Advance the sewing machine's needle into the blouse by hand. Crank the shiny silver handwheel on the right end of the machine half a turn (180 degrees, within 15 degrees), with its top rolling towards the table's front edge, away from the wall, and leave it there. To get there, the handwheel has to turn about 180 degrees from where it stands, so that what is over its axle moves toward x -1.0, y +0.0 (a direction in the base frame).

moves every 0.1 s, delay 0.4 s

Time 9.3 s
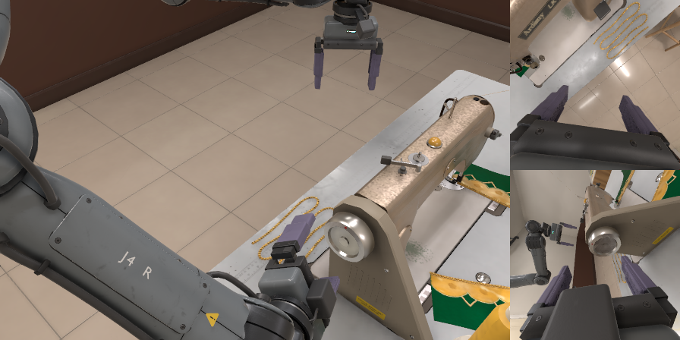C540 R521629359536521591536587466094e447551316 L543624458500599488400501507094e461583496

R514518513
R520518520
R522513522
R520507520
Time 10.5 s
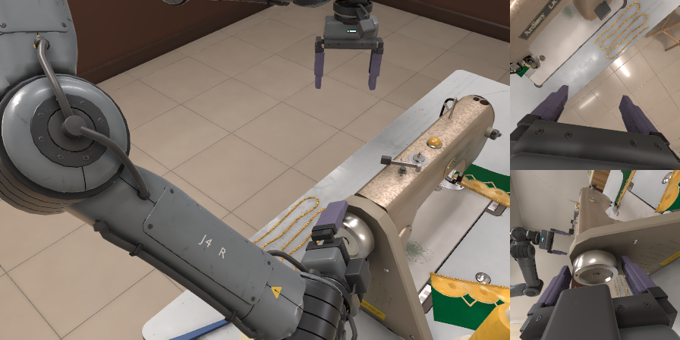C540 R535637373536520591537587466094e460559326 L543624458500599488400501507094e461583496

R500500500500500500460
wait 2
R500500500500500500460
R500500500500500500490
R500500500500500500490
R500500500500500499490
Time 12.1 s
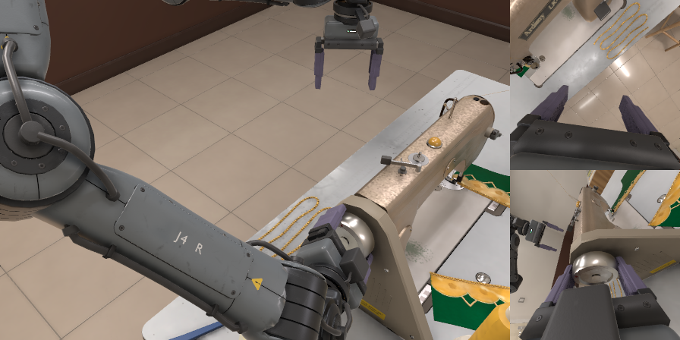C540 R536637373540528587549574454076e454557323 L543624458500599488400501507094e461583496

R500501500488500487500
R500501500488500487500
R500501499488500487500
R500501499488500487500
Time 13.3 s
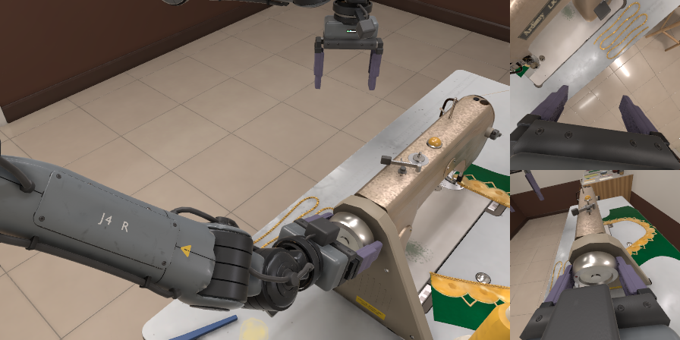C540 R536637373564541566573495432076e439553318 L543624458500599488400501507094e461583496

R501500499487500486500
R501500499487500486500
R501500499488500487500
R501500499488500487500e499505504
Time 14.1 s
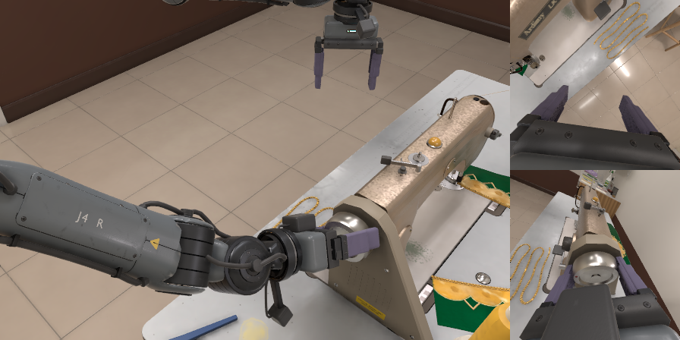C540 R536637372578534552562445443076e433555320 L543624458500599488400501507094e461583496

R501500499487500486500
R501500499487500486500
R501500499488500487500
R501500499488500487500
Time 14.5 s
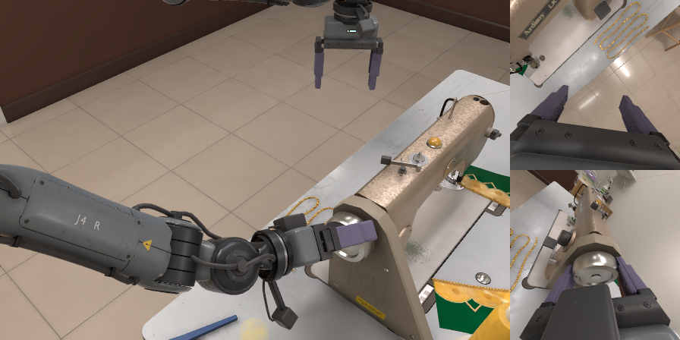C540 R537637372585527546548424456076e433558322 L543624458500599488400501507094e461583496

R501499499488500487500
R501499499488501486500
R501499499487501486500
R501499499488500486500
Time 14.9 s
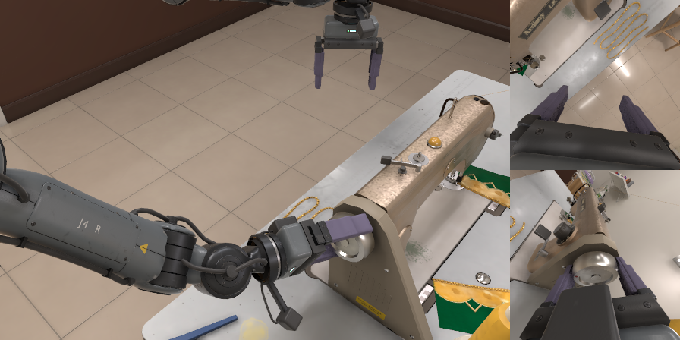C540 R537637372589516542528408474076e432563326 L543624458500599488400501507094e461583496

R501499499488500487500
R501499499488500487500
R501499499488500486500
R501499499488500486500
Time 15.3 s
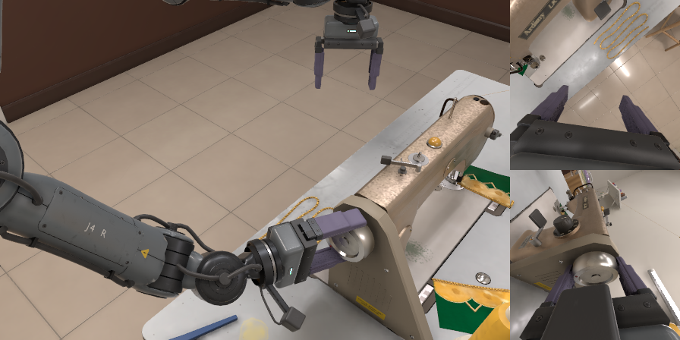C540 R537637372592504540508401493076e432567331 L543624458500599488400501507094e461583496

R501499499488501486500
R501499499488501486500
R501499499488500487500
R501499499490500489500
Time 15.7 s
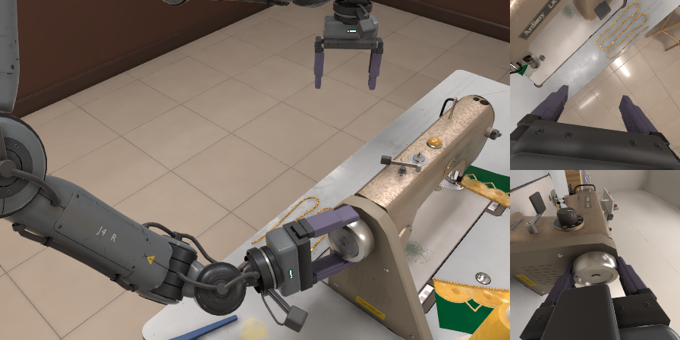C540 R537636372591493540487402512076e434572337 L543624458500599488400501507094e461583496

R501499499492500491500
R501499499496500495500
R501499499499500498500
hold
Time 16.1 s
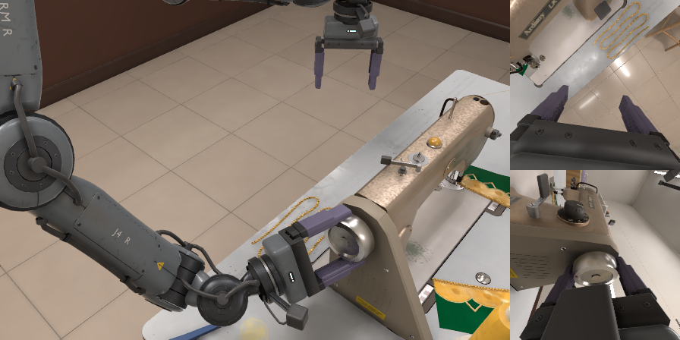C540 R537636372589483543468410530076e438577345 L543624458500599488400501507094e461583496

hold
R501499499500500500518
hold
hold
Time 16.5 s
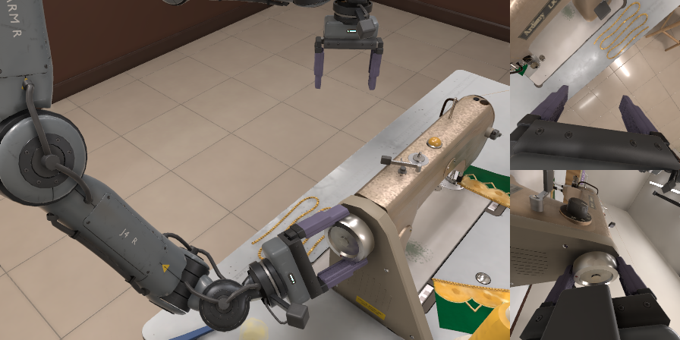C540 R537636372588480544462414535076e440579349 L543624458500599488400501507094e461583496

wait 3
R497501500
R487502494
R475501487
R464496482
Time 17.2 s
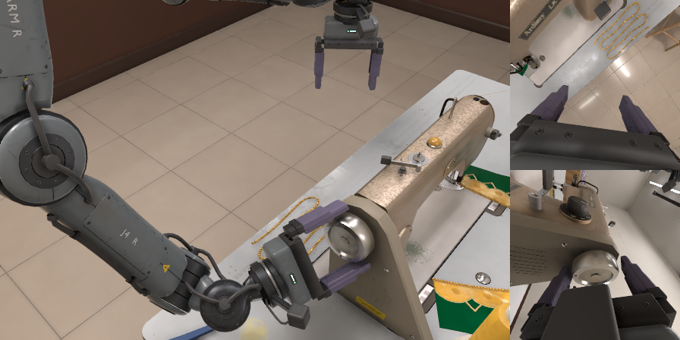C540 R537636372588479544462414535094e440579349 L543624458500599488400501507094e461583496

R460489480
R462479481
R467472484
R476473488
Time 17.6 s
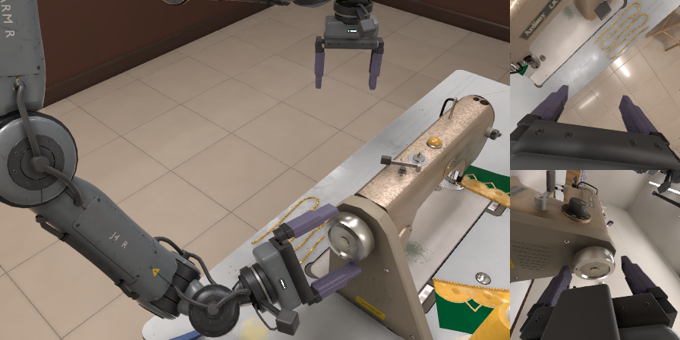C540 R533636370588479544462414535094e436578348 L543624458500599488400501507094e461583496

R485479492501500499500
R493488497
hold
hold
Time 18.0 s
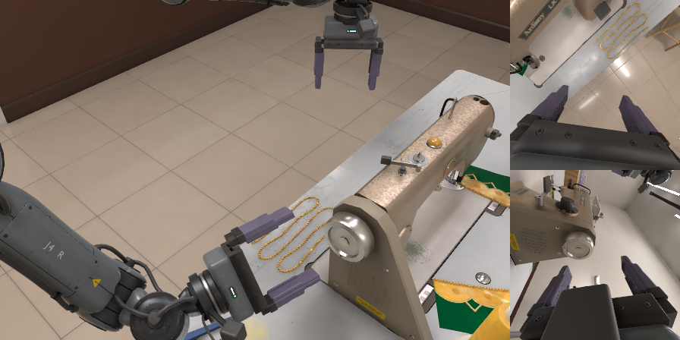C540 R515628361588480544463414535094e423569335 L543624458500599488400501507094e461583496

hold
hold
hold
hold
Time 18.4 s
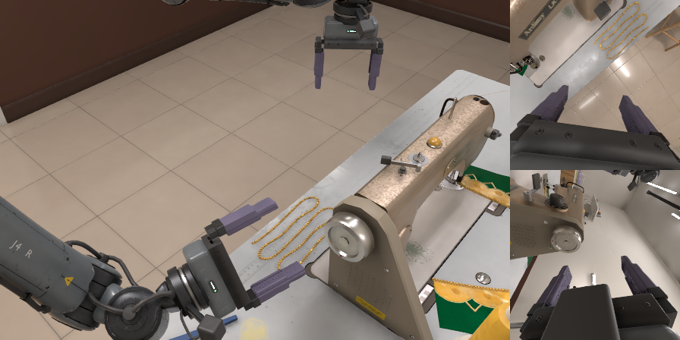C540 R511622359588479544462414535094e420564330 L543624458500599488400501507094e461583496

hold
hold
hold
hold
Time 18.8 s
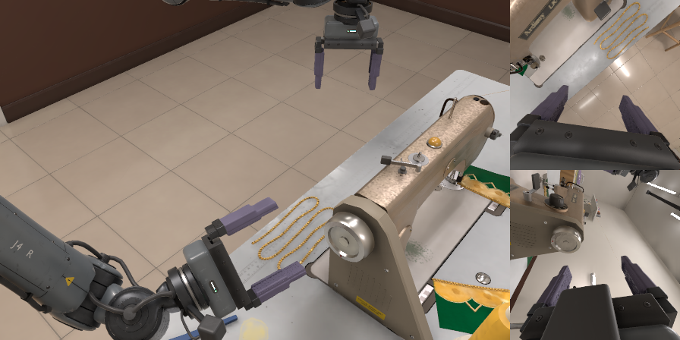C540 R511622359588479544462414535094e420564331 L543624458500599488400501507094e461583496

hold
hold
hold
hold
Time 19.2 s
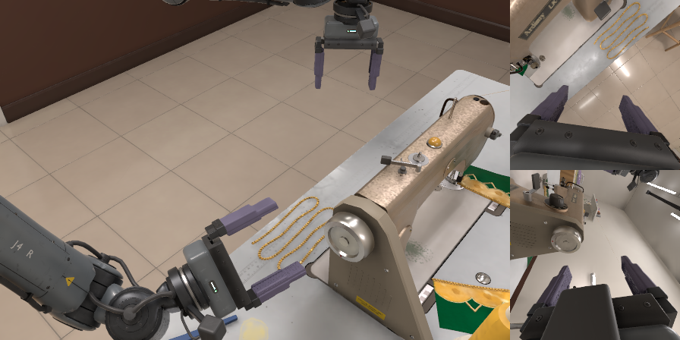C540 R511622359588479544462414535094e420564331 L543624458500599488400501507094e461583496

done
